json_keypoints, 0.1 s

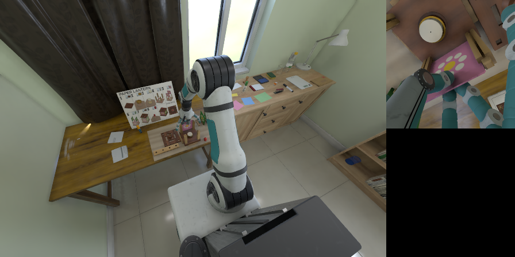R 590 -24 887, 5 -1 -100, 100 4 5, 1, tips 0 -7 146, 89 -29 145, 6 7 147, -7 6 148, -89 -29 145. Base. Head -22 53. Camera 12 159 1621, 55 -22 -80, -37 -93 0
{"arm": {"points": [584.6, -23.0, 1006.8, 580.2, -24.4, 886.4, 600.7, -23.7, 887.4], "thumb": [0.0, -6.8, 146.1], "index": [88.7, -29.1, 145.5], "middle": [5.7, 6.9, 147.1], "ring": [-6.6, 6.4, 147.9], "little": [-89.2, -28.7, 144.7]}, "base": [0.0, 0.0, 0.000], "head": [-0.381, 0.928]}

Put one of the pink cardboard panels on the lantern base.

{"arm": {"points": [583.9, -22.9, 992.2, 580.0, -24.3, 871.9, 599.9, -23.6, 872.9], "thumb": [0.0, -0.4, 142.7], "middle": [-2.2, -1.6, 140.3], "ring": [0.0, -2.2, 141.9], "little": [-89.3, -28.6, 144.6]}}
